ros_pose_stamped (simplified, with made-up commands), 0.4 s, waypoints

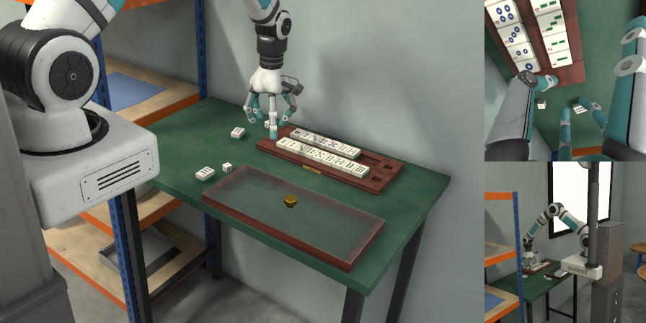R 646 65 71, 0 0 -100, -46 89 0, 51, tips 0 -34 147, 113 -36 130, 19 27 146, -20 27 146, -109 -36 132. Base. Camera -209 -632 612, 63 58 -52, 68 -73 1
pose: {position: {x: 0.6457, y: 0.0648, z: 0.0708}, orientation: {x: -0.237, y: 0.972, z: 0.000, w: 0.001}}
gripper: {position: 0.0511}
thumb: {thumb_x: 0.0000, thumb_y: -0.0340, thumb_z: 0.1467}
index: {index_x: 0.1126, index_y: -0.0362, index_z: 0.1295}
middle: {middle_x: 0.0193, middle_y: 0.0270, middle_z: 0.1461}
ring: {ring_x: -0.0198, ring_y: 0.0269, ring_z: 0.1464}
little: {little_x: -0.1092, little_y: -0.0356, little_z: 0.1325}
base: {forward: 0.0000, left: 0.0000, turn_left: 0.000}

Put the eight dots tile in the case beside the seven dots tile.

pose: {position: {x: 0.6198, y: 0.1364, z: 0.0608}, orientation: {x: -0.563, y: 0.827, z: -0.002, w: 0.001}}
gripper: {position: 0.0505}
thumb: {thumb_x: 0.0000, thumb_y: -0.0342, thumb_z: 0.1467}
index: {index_x: 0.1129, index_y: -0.0363, index_z: 0.1297}
middle: {middle_x: 0.0192, middle_y: 0.0270, middle_z: 0.1462}
ring: {ring_x: -0.0190, ring_y: 0.0262, ring_z: 0.1461}
little: {little_x: -0.1123, little_y: -0.0365, little_z: 0.1295}
base: {forward: 0.0001, left: 0.0002, turn_left: 0.001}
